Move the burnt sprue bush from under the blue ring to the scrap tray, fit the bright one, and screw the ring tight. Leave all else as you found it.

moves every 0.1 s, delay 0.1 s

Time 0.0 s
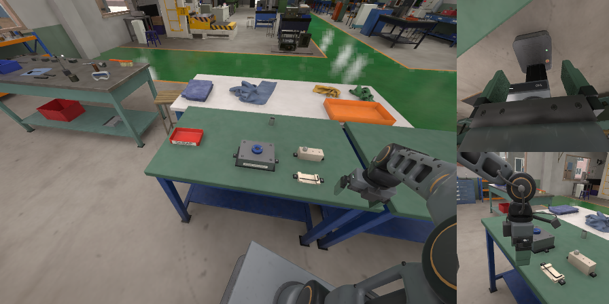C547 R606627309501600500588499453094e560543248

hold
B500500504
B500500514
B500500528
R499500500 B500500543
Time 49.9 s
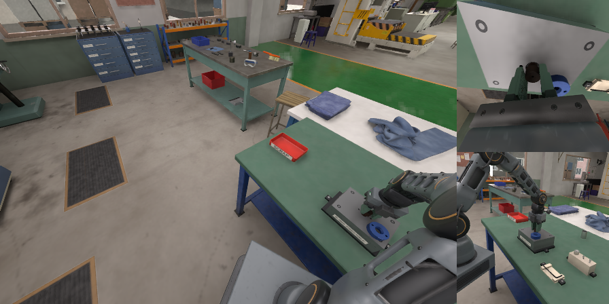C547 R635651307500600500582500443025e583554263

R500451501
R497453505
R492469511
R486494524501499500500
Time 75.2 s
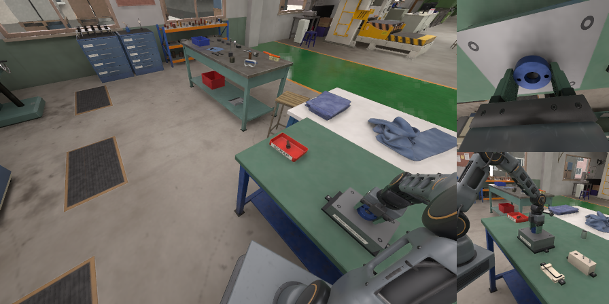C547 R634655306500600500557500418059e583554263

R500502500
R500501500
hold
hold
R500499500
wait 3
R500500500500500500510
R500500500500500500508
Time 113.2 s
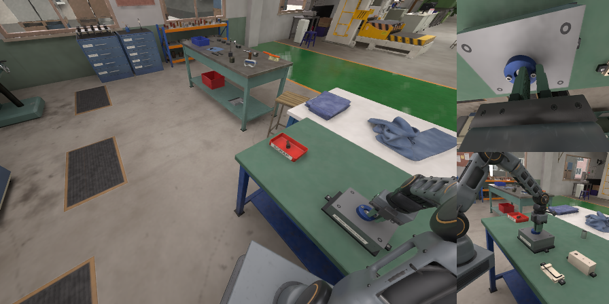C547 R638652303500600500557500418015e584554261

R501500499500500500485
hold
hold
hold
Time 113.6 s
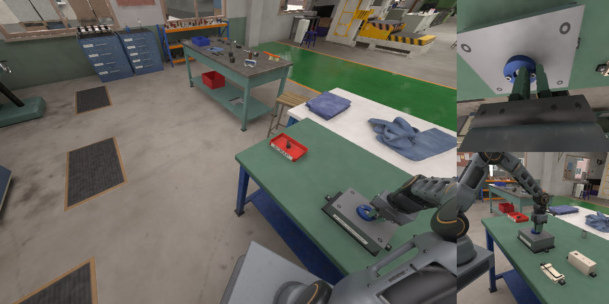C547 R638652302500600500557500418015e584554261

hold
hold
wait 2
R500499500500516500500
R500499500500531500500
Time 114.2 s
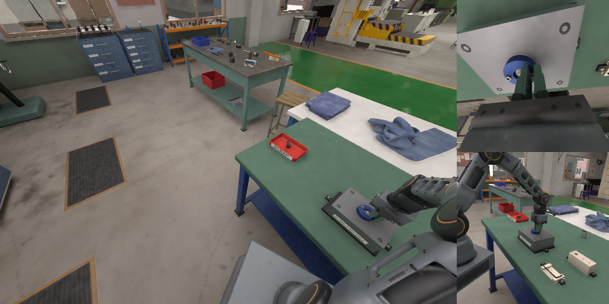C547 R638652302500600500557500418008e584554261

R500499500500537500500
R500499500500535500500
R500499500500523500500
hold
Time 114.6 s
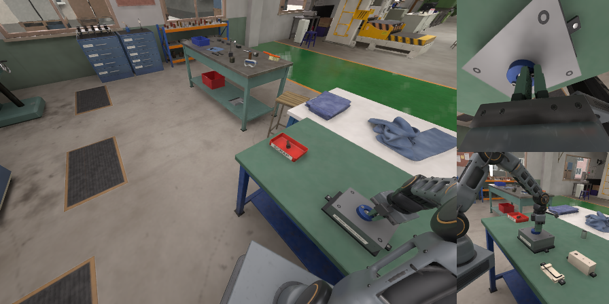C547 R638652302500600500514500401009e584554261

hold
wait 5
R500499500500500500511
hold
hold
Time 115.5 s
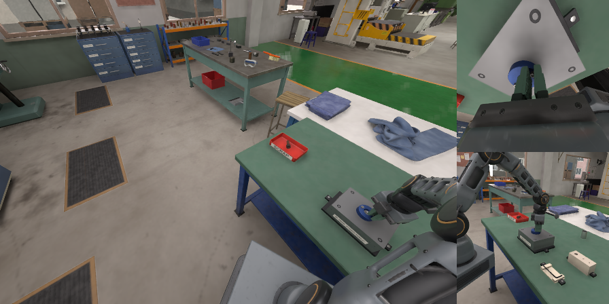C547 R638652302500600500506500400009e584554261

hold
hold
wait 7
R500497500
R500494500
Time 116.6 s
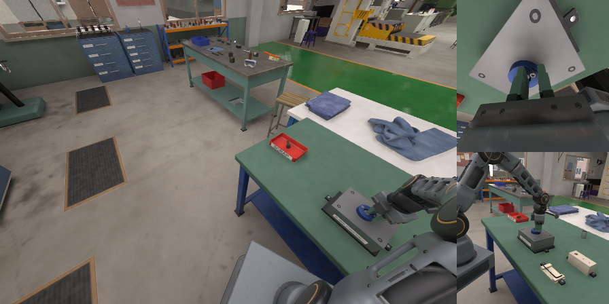C547 R638652302500600500506500400020e584554261

R501489498500499500500
R502486495500496500500
R503488487500488500500
R505493477500479500500
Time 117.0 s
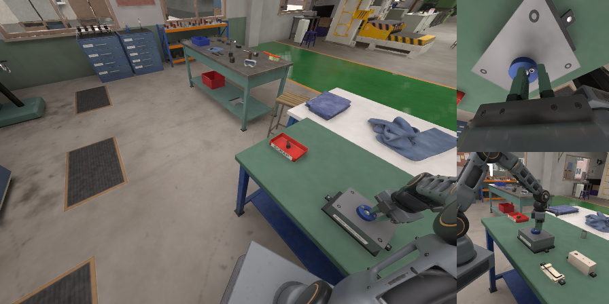C547 R639648301500600500509500400020e582552259

R507499466500470500500
R509503460500464500500
R510505458500461500500
R510505457500461500500
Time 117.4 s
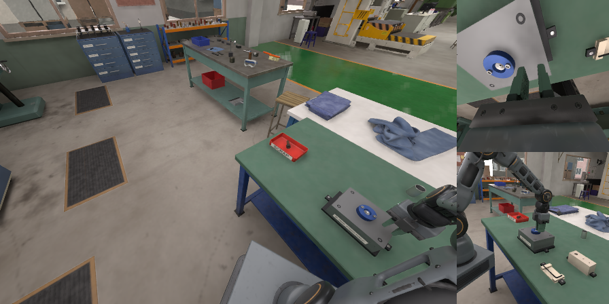C547 R641647288500600500548500412020e581550253

R509505457500461499500
R509505456500460499500
R509505457500460500500
R510506457499460500500
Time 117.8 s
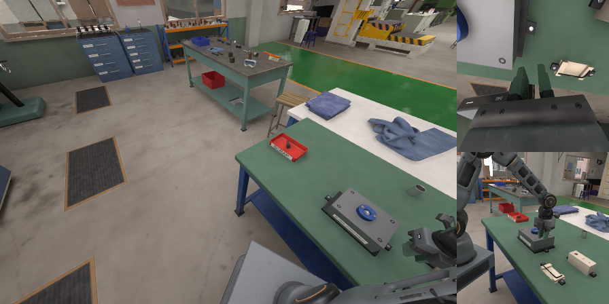C547 R645649270500600501588500453020e582549247

R510507458499461499500
R509510459500463499500
R508515462500466500500
R507520464500469500500
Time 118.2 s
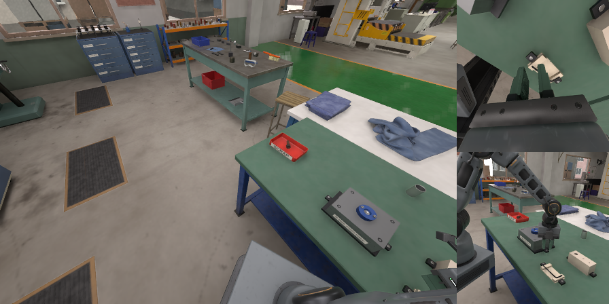C547 R649652252500600501600500507020e585550241

R507522467499472500500
R506521470499476499500
R505517478500481499500
R503511486500488500500
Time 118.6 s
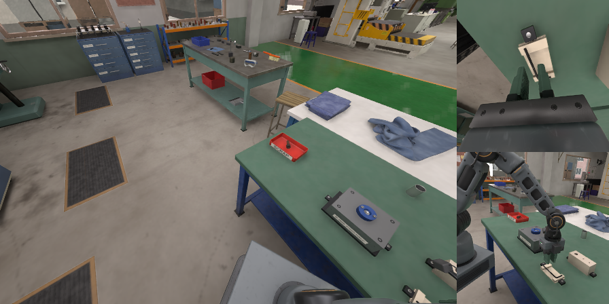C547 R652661238500600500588500547020e592553237

R502505493500494500500
hold
hold
hold
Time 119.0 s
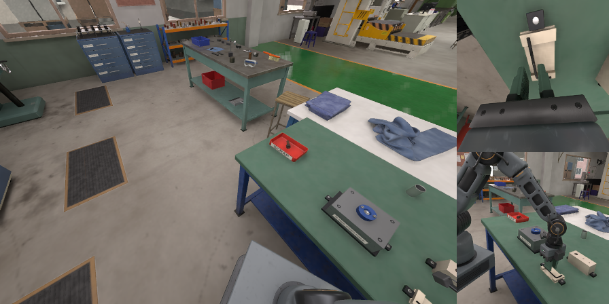C547 R653664234500600501582500557020e594555235

hold
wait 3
R500503501
R500507501
R500512501
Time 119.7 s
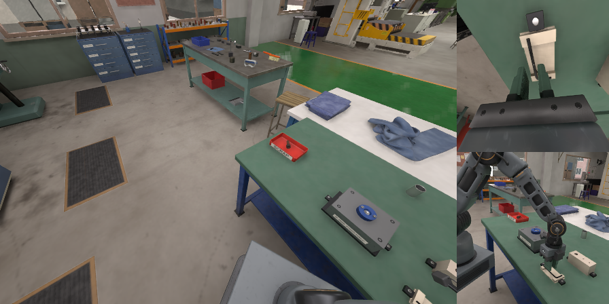C547 R653665234500600500582500557020e594555235

R500515501
R500516501
R500514501
R500510501
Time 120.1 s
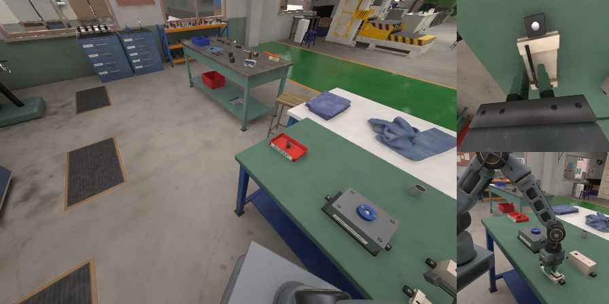C547 R653671234500600500582500557020e598558235

R500506500
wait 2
R500500500
hold
R500500500499500500480
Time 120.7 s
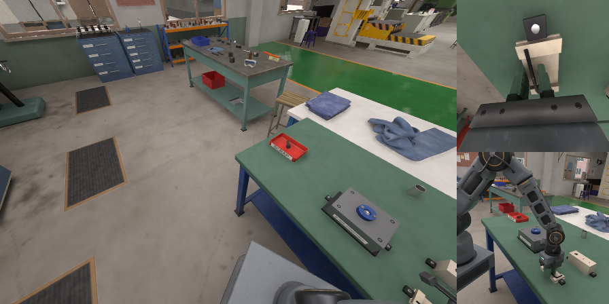C547 R653673235500600501582500557020e600559235

hold
R500500501500500500500
hold
R500500500
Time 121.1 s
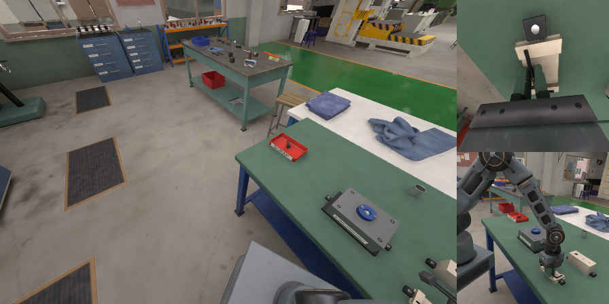C547 R653673235500600500582500557007e600559235

hold
hold
hold
R500495500
R500489500
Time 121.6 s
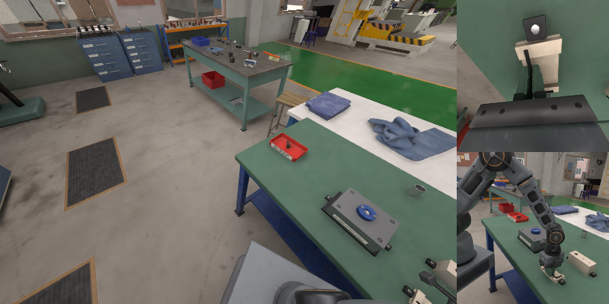C547 R653673235500600500582500557005e600559235

R500481501
R500475503501502501500
R499472509505506504500
R497472517508510507500
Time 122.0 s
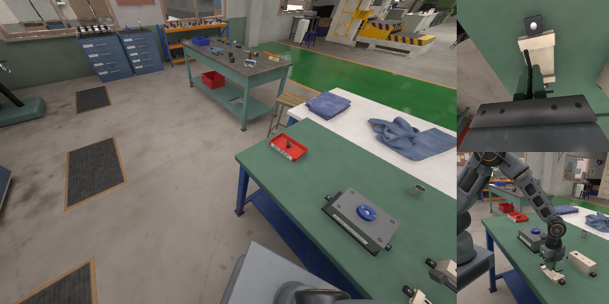C547 R653664236499600501584500555005e595556235

R495472525512515512500
R494472531514519515500
R494473534515521518500
R494473535514521519500
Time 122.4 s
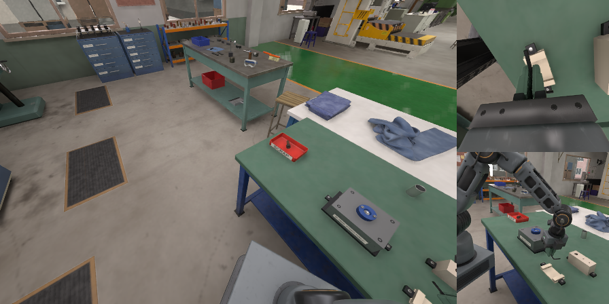C547 R651652247484597520593508535005e592554236

R494474536513520521500
R494477537512519522500
R493483541512519523500
R493489544511518524500
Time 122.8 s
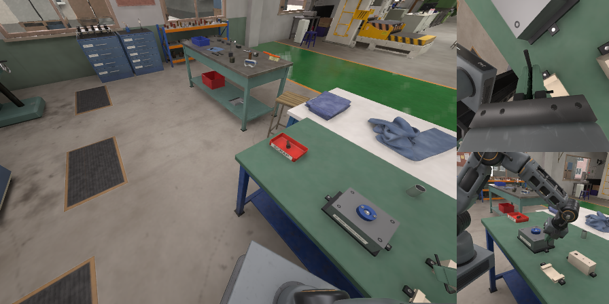C547 R648642262466583544594533510005e594555237

R492493546509516526500
R493495548509515527500
R492496548508514528500
R493496548507513528500
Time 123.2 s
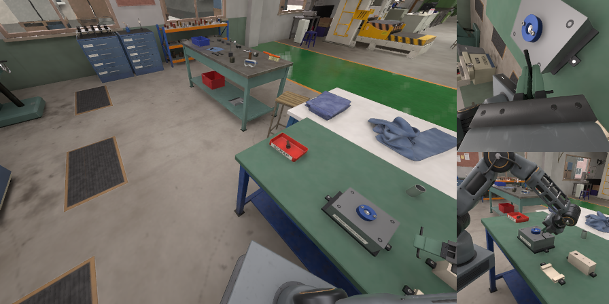C547 R645638282451560564576565497005e600560241

R493497548507511529500
R493497547506509529500
R493496546506507530500
R493496546505506530500
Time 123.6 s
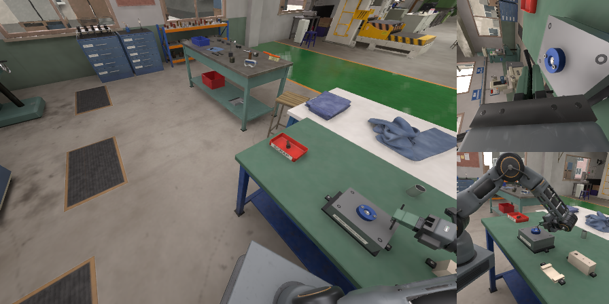C547 R642636302442531576541591495005e607567248

R494499541504505528500
R495503534504503524500
R497509523503502516500
R499512512501501508500
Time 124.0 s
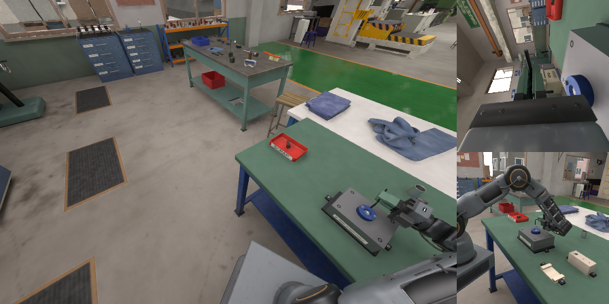C547 R639636318440503580505600499005e612576257

R499511504
R499509501500500501500
R500505501
hold
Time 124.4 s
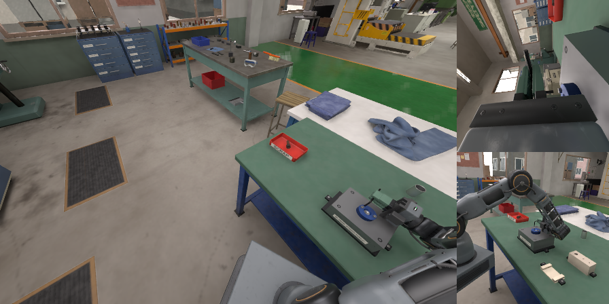C547 R639640320440500580500600500005e614580259

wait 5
R500501500
R500502499
R500503499
R499504500
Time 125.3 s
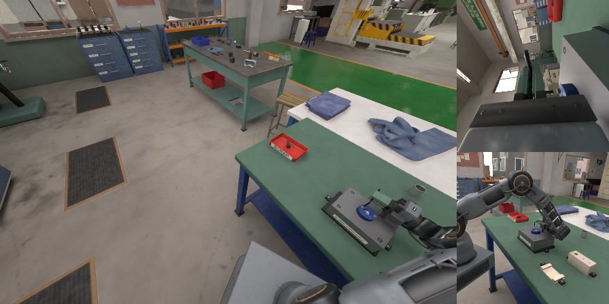C547 R639641320440500580500600500005e614581259

R499505500
R500506500
R500504500
R500504500
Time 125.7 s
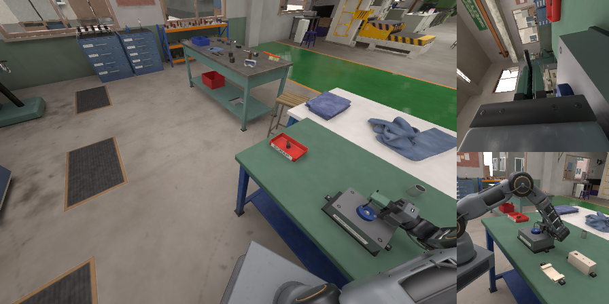C547 R639643320440500580500600500005e615582260

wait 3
R500502500
R500501500
R500500500
R500501501
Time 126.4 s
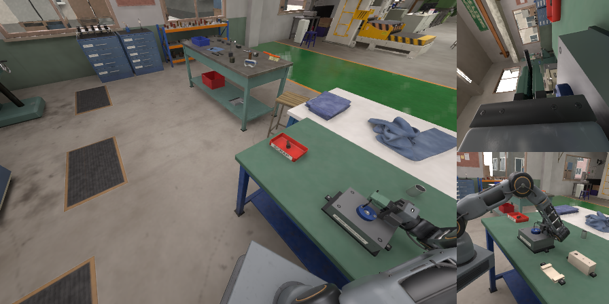C547 R639643320440500580499600500005e615582260

R500502501
R500503500
R500503500
hold
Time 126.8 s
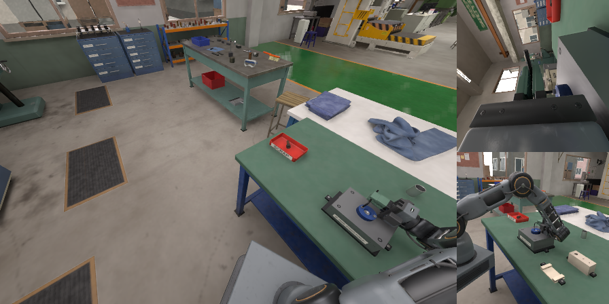C547 R639643320440500580499600500005e615583260

hold
R500503499500503499500
R501503498500506499500
R503503497500510499500
R504504495500514499500
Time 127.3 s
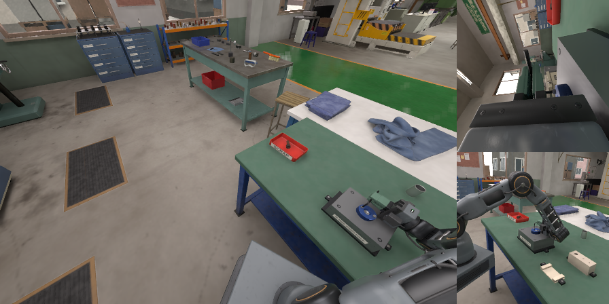C547 R640643320444500583499600500005e615582259

R504503494500517499500
R504501494499517499500
R504501493499517499500
R504501493499518500500
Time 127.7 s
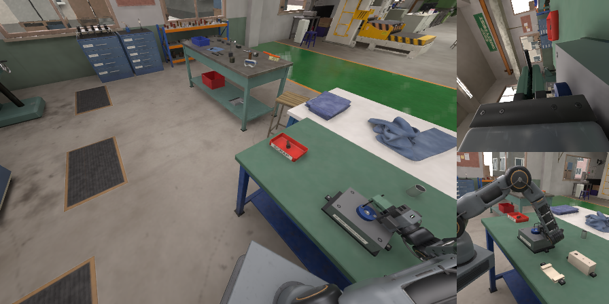C547 R641643318464500593500600500005e612576256

R504501493499519500500
R503501492499519500500
R503501492499519500500
R502501492499519500500
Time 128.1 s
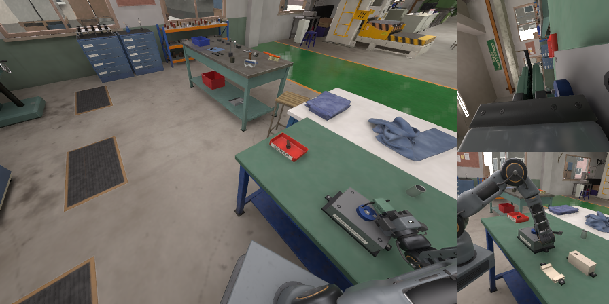C547 R642643316486500599500600500005e609571254

R502502492499519500500
R501502492499519500500
R501502492499519501500
R500502492499519501500
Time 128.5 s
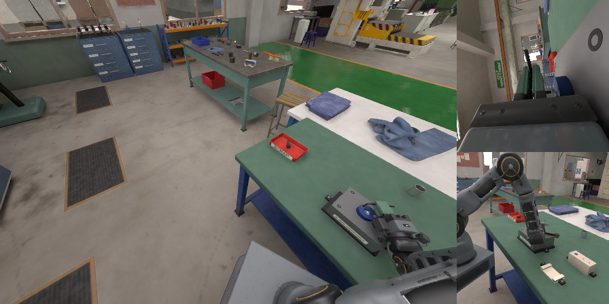C547 R643643313512499599501600500005e605566253

R500502492499519500500
R500502492499518500500
R500502493499514501500
R500502494499510501500
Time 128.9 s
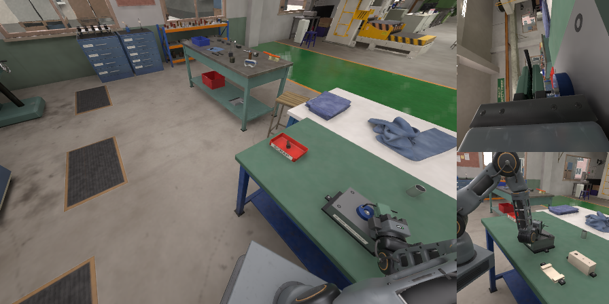C547 R643643310539500592501600500005e601563255

R500502496500507500500
R500502497500504500500
hold
hold
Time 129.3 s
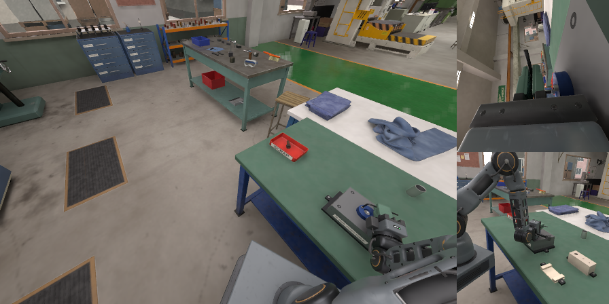C547 R643643309546499589501600500005e600563256

R501502499499500501500
R501501500499497501500
R501499501500494500500
R501496502500491500500
R501492502500491500500
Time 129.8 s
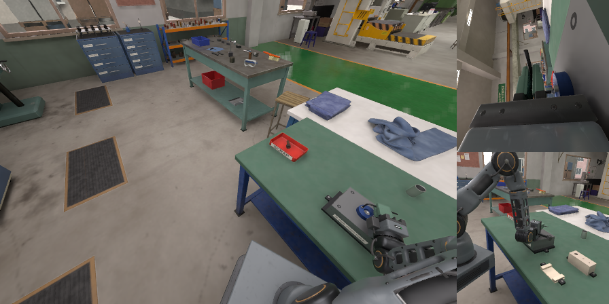C547 R643643309542500591500600500005e600563255

R502489501500492499500
R502490502500490499500
R503493502500486500500
R505495502501481500500
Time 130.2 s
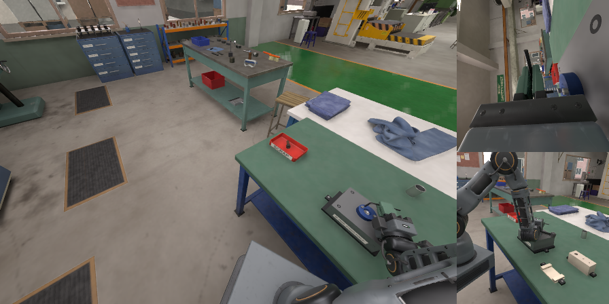C547 R643640310530500596500600500005e600562253

R505497501501477500500
R504499500500475500500
R503499500500475500500
R502500501500475500500
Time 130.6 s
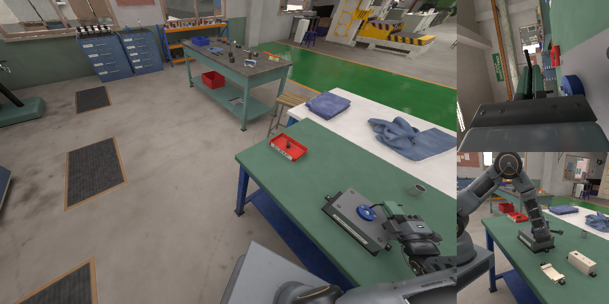C547 R645638311498500600500600500005e605566250

R501501500500476500500
R501502500500476500500
R500503500500478500500
R500504500501483500500
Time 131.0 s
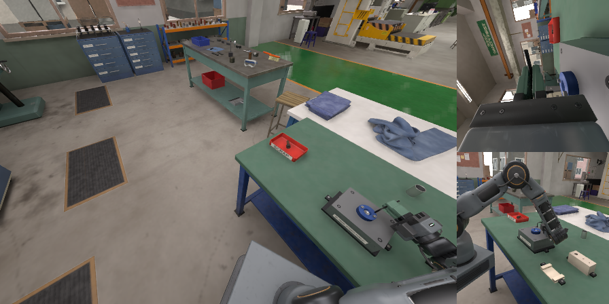C547 R646639311462500593500600500005e613575251

R500505500501489500500
R500505500500494500500
R500504500
hold
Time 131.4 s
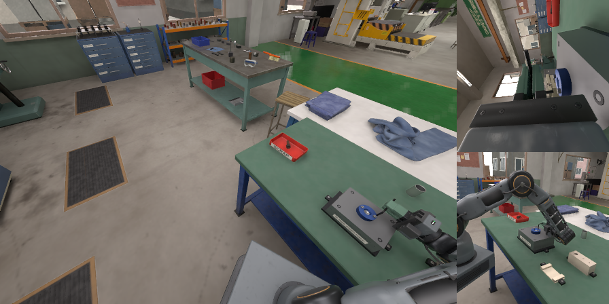C547 R646641311446500584500600500005e616581253

hold
R500500501
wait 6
R499501499
R499503499
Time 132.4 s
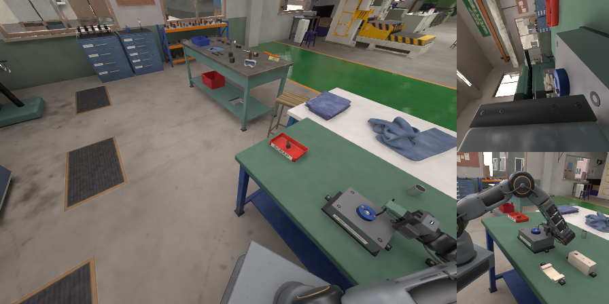C547 R646641311446500584500600500005e617582253

R500503500
R500504500
R500504500
R500503500
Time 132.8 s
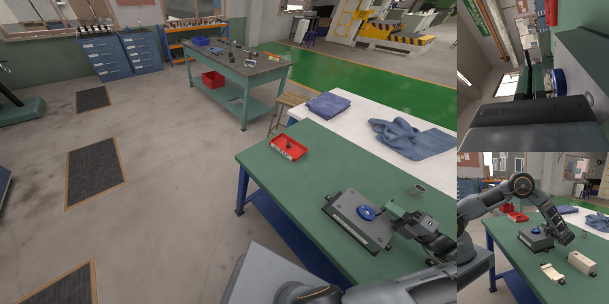C547 R646643311446500584500600500005e617582253

R499503500
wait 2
R500503499500503500500
R501503498500506500500
R502503496500511499500
